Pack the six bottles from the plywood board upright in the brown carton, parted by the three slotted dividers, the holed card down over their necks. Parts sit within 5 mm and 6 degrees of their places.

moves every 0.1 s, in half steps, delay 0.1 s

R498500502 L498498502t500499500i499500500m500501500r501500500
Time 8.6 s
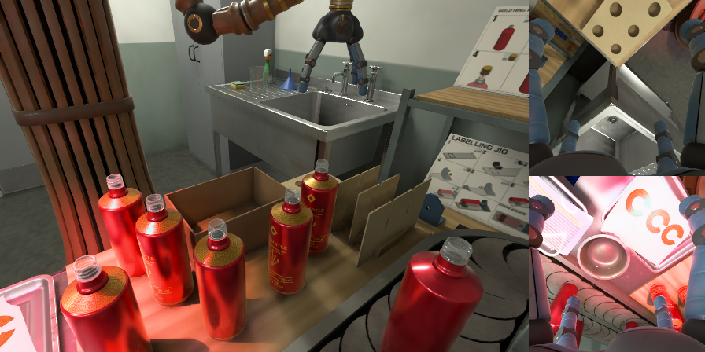C529 R350552275500600500580500560196t500390679i609500679m500609679r391500679e296492364 L550539460500600500420500441195t500610679i610500679m500390679r390500679e454503485

R506496511505502497500t500506500i494500500m500494500r506500500 L493500495500506500500t500494500i494500500m500506500r506500500
R520490528511504494500t500512500i489500500m500489500r511500500 L486502486500514500500t500488500i488500500m500512500r512500500
R533486546520508489500t500511500i489500500m500489500r511500500 L477506478500524500500t500489500i488500500m500512500r512500500
R543484560527512486500t500508500i489500500m500489500r511500500 L472508471500532500500t500492500i489500500m500511500r511500500
R546482564529512482500t500505500i489500500m500489500r511500500 L469510467500536500500t500495500i489500500m500511500r511500500
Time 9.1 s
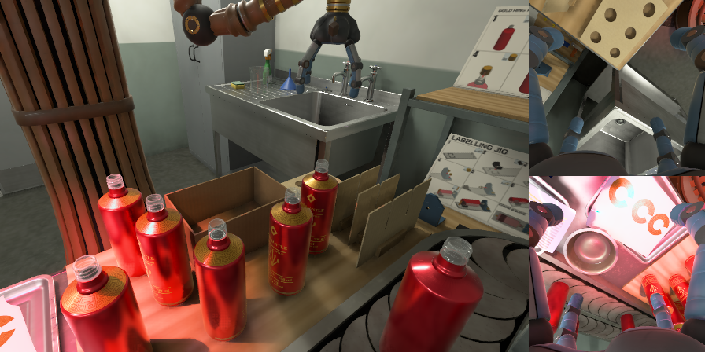C529 R358549284508599513583487553173t500404679i596500679m500596679r404500679e299493364 L546540455500600500411500455172t500596679i595500679m500405679r405500679e452504485

R548482567532512481500t500505500i489500500m500489500r511500500 L469510467500538500500t500495500i489500500m500511500r511500500
R548484567533512483500t500506500i489500500m500489500r511500500 L471508469500536500500t500494500i489500500m500511500r511500500
R546484564533512483500t500507500i489500500m500489500r511500500 L473506469498536500500t500492500i489500500m500511500r511500500
R547484562532512481500t500508500i489500500m500489500r511500500 L472508471498536500500t500492500i489500500m500511500r511500500
R546484564532512481500t500508500i489500500m500489500r511500500e503502505 L472508473500538500500t500491500i489500500m500512500r511500500
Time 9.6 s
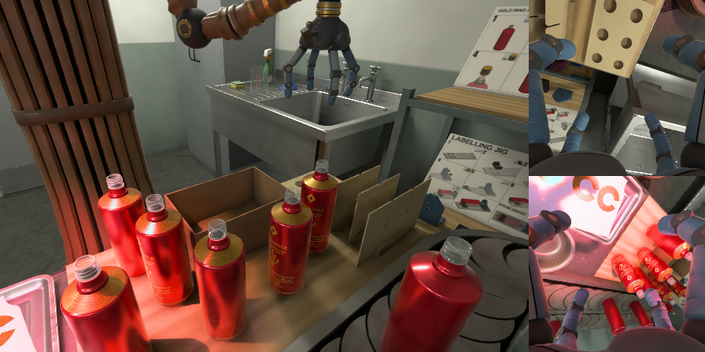C529 R372544302527589538584460536145t500414679i578500679m500578679r422500679e304495367 L538543446500600500401500490143t500585679i578500679m500422679r422500679e447507486

R544484564533512481500t500509500i489500500m500489500r511500500e490498498 L474508473500538500500t500491500i488500500m500512500r512500500
R541484559533512481500t500509500i488500500m500488500r512500500e486500500 L474506471500536500500t500491500i488500500m500512500r512500500
R543484560532512481500t500509500i488500500m500488500r512500500e487504504 L474508473500536500500t500491500i488500500m500512500r512500500
R543484560532512481500t500509500i488500500m500488500r512500500e487504508 L474508473500536502500t500491500i488500500m500512500r512500500
R543486562532512481500t500511500i488500500m500488500r512500500e486506512 L474508473500536502500t500489500i488500500m500512500r512500500
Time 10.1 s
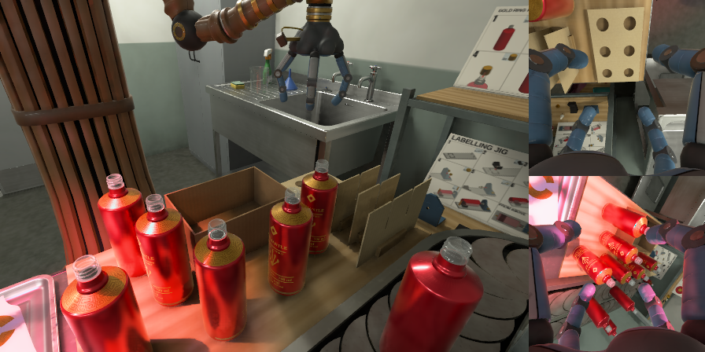C529 R385540318543571555579441514116t500427679i563500679m500563679r437500679e301497369 L532546439500600500402500522114t500572679i562500679m500439679r438500679e445508486

R544486564533514481500t500512500i487500500m500487500r513500500e491512519 L474506473500536500500t500488500i487500500m500513500r513500500
R544486564533514481500t500512500i487500500m500487500r513500500e503520529 L476506476498536500500t500488500i487500500m500513500r513500500
R544484564532512481500t500513500i487500500m500487500r513500500 L476506474498538500500t500487500i487500500m500513500r513500500
R546484564532512481500t500513499i487500499m500487499r513500499 L476508474500538500500t500487500i487500500m500513500r513500500
R546486564532514481500t500513499i487500499m500487499r513500499 L476508474500536500500t500487500i487500500m500513500r513500500
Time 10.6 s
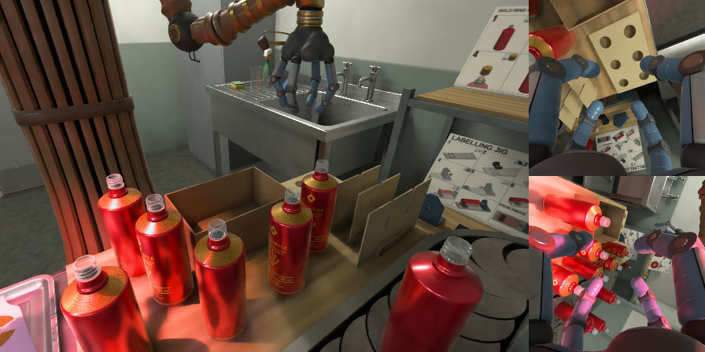C529 R398535336560545566568429486077t500447679i543500679m500543679r457500679e301502377 L526548432500600500417500555075t500553679i542500679m500458679r458500679e442509486

R548488567532514481500t500513500i487500500m500487500r513500500 L476508474500536500500t500487500i487500500m500513500r513500500
R548486569531512483500t500512500i488500500m500488500r512500500 L476506474500536500500t500487499i488500499m500511499r512500499
R547484571531512483500t500512500i495500500m500495500r505500500 L474506473500536500500t500487499i493500499m500507499r507500499
R549484571529512482500t500512500i495500500m500495500r505500500 L474508473500538500500t500487500i496500500r504500500
R543488562525512484500t500503500i498500499m500498499r502500499 L474508473500538500500t500497498i493500497m500507497r507500497
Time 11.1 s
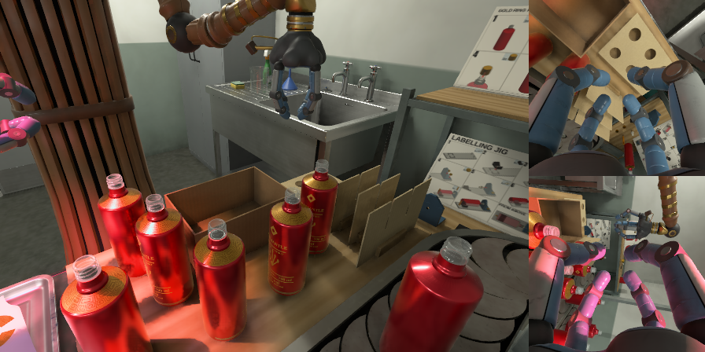C529 R413530354573514567553427457041t500467679i528500679m500528679r472500679e306510394 L520550424500600500441500581038t500531679i526500679m500474679r474500679e440509485

R531490548520510487500t500507496i484500493m500484493r516500493 L474508473500536500500t500489493i478500489m500522489r522500489
R518494529513504492500t500503500i499500500m500499500r501500500 L472508471498536500500t500499500i499500500m500499500r501500500
Rt500505499i495500498m500495498r505500498 L471506469498536500500t500492499i493500497m500506497r507500497
Rt500512495i485500492m500485492r515500492 L471506467500538500500t500487495i486500491m500514492r514500491
Rt500500501i504500502m500504502r496500502 L471508467500538500500t500503502i509500504m500493504r491500504
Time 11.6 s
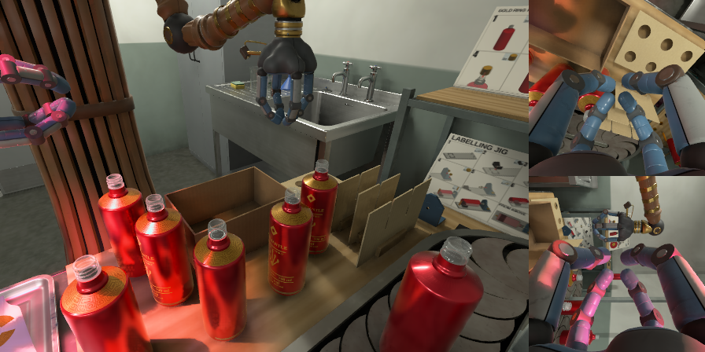C529 R420528362577500564545429446024t500475677i519500676m500519676r481500676e310513405 L513553416500600500473500596016t500521676i514500674m500485674r486500674e438510485

Rt500500501i501500501m500501501r499500501 L469508467500536500500t500507505
R497498504t500495504i512500506m500512506r488500506 L469508469500536500500t500508505
Ri507500503m500507503 L474508473500530500500
L479506478498524500500
L486502486498514500500
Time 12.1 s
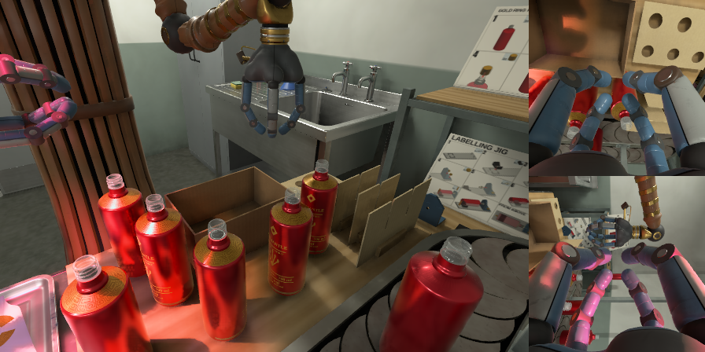C529 R420528363577500564545429446028t500476679i523500679m500524679r477500679e310513405 L506556408500600501505499600029t500525679i525500679m500476679r475500679e437510483

L491500494
hold
L498498502500500500500
L498498502
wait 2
R496498501 L494496501
R494498501
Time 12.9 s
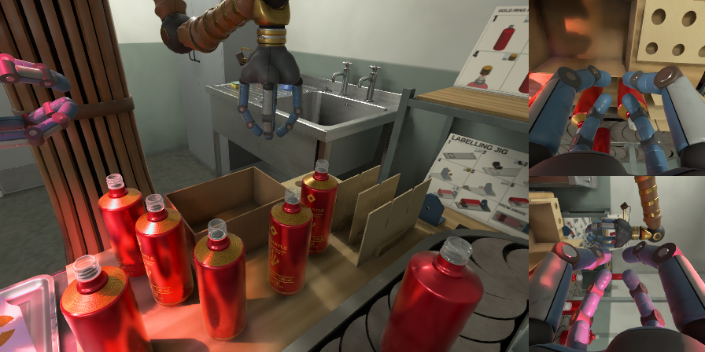C529 R420528362577500564545429446030t500475679i525500679m500525679r475500679e310513405 L505556407500600500509500600029t500525679i525500679m500476679r475500679e437510483

hold
hold
hold
B501503500
B504511499
L500500502 B509521497
